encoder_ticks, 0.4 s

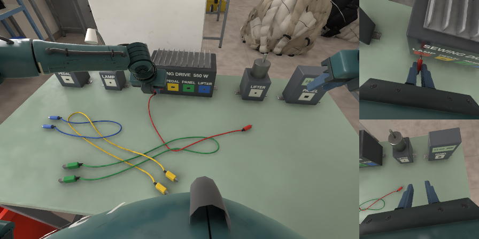R joints 58 60 -37 116 67 -94 33, 498 -295 1009, 50 7 -86, 15 -99 1, 30. L joints 92 34 -106 90 64 -60 66, 602 162 870, 49 0 -87, 0 -100 0, 12. Torso joints 348. Base. Head 7 48. Camera 107 10 1274, 66 8 -74, 12 -99 0
2705,2730,1626,3364,2806,984,2429,30,3097,2440,839,3072,2777,1366,2801,12,348,0,0,2048,2128,2595

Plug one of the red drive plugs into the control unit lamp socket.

2705,2729,1626,3364,2806,984,2429,30,3096,2434,841,3062,2781,1366,2795,0,348,0,0,2048,2127,2595
